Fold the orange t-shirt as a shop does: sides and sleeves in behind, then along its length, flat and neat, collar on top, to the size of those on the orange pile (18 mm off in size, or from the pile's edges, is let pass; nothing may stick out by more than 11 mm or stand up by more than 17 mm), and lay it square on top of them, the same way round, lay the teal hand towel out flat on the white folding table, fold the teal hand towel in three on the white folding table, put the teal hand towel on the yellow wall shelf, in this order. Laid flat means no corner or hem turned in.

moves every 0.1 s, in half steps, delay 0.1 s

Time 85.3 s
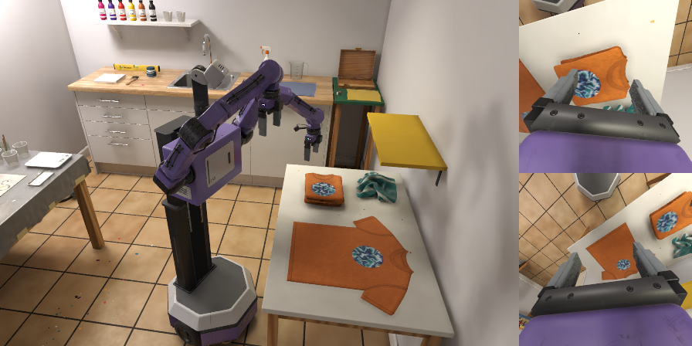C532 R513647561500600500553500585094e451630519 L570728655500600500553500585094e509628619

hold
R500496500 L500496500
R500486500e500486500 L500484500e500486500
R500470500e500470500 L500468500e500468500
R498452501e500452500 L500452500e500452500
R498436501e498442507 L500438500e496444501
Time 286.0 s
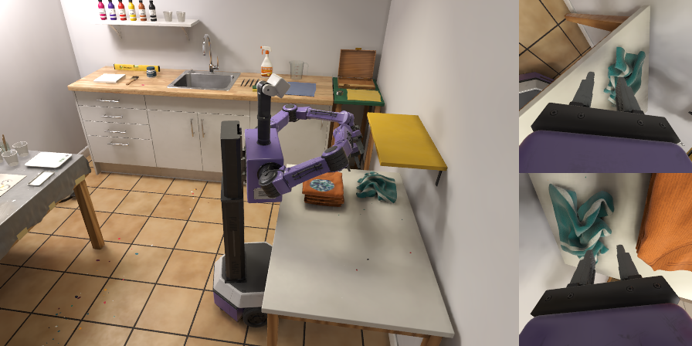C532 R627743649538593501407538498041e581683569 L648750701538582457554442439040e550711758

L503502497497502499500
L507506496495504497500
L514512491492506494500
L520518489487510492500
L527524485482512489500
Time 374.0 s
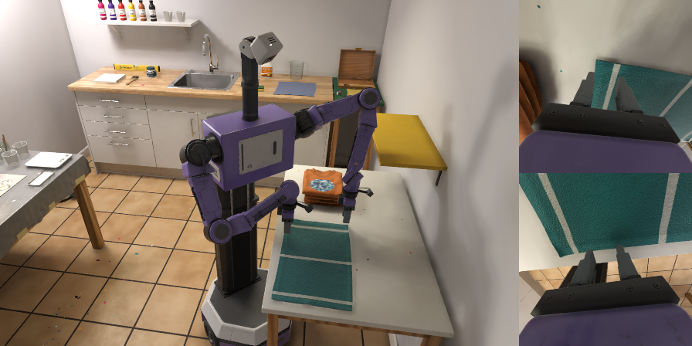C532 R534762553502600508485508402039e465719500 L602762568499600496485496401039e617635611

R502510520e525482486 L501508502
Re531468465
R502504506e533464464 L500504500
R504512524e535474485 L501510502
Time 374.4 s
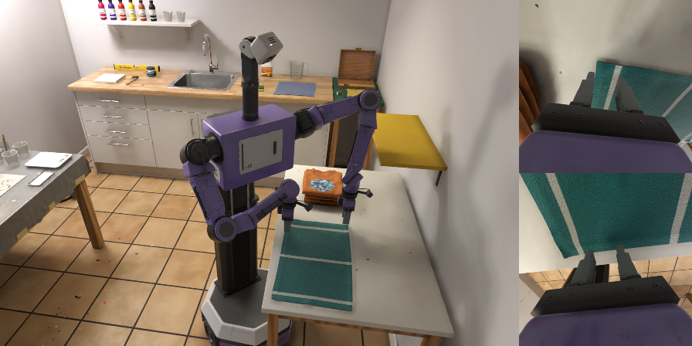C532 R535764556502600507485507401039e469718499 L602764568499600496485495401039e618637612

R506520544499500498500 L501518504497498499500
R507522561497500499500 L502520506
R509520566 L501520504
R509514568 L501516504498500501500
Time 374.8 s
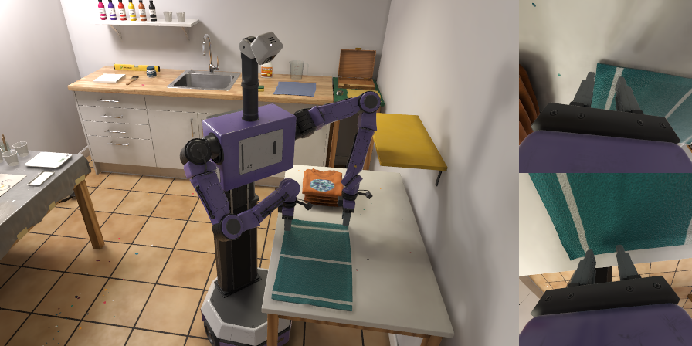C532 R536767563502600507485507401039e474715499 L602766569499600495486495401039e618640613

R511510566 L500514500
R510508564 L501512502
R509508560 L501512502
R505512549497500499500 L501514502
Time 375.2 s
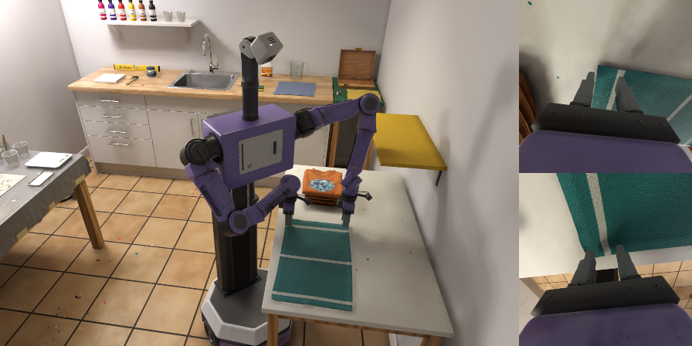C532 R538769574502600506485506401039e480716507 L602769569499600494485494401039e619643614

R503516537e519500525 L500518500
R502520520e514496512 L500520500
R501520510500500500500e510496505 L500520500
R501518502 L500516500
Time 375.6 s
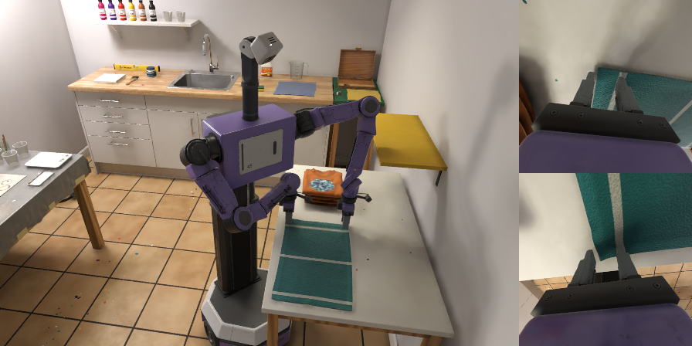C532 R538771580503600505485505401039e483716512 L602772569499600494485494401039e619646615

R500514500 L500512500
hold
hold
R500500500500500500497
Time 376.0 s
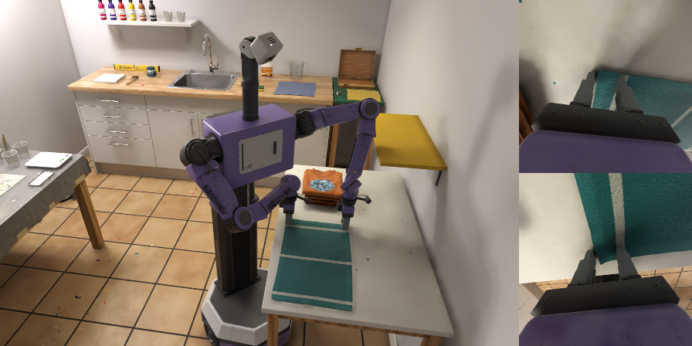C532 R538773580502600505485505401039e483716512 L602774570499600494485494401039e620648615

hold
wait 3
L499500498
R500502500 L499502498
R500506500 L499504498
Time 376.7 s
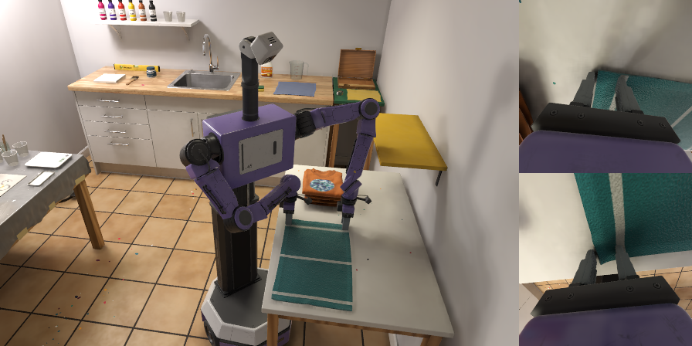C532 R538773580502600505485505401036e483716512 L602774569499600494485494401039e620648615

R500508500 L499506498
R500508500 L499506498
R500508500 L499506498
R500508500 L498506501
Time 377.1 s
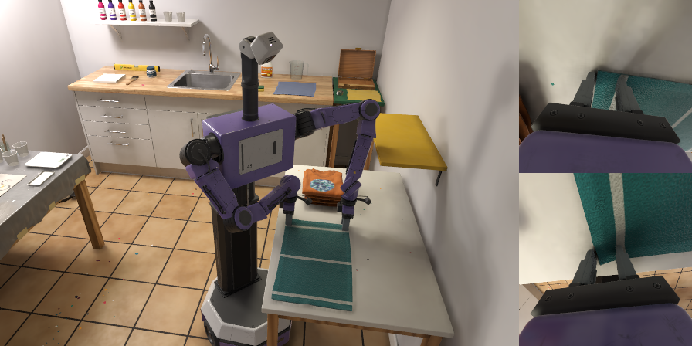C532 R538774580502600505485505401036e483717513 L602774569499600494485494401039e620649615

L500506500498500501500
R499506498500500500493 L499506498498500501494
R499506496 L499506496
R498504494502500499490 L498504494500500500489
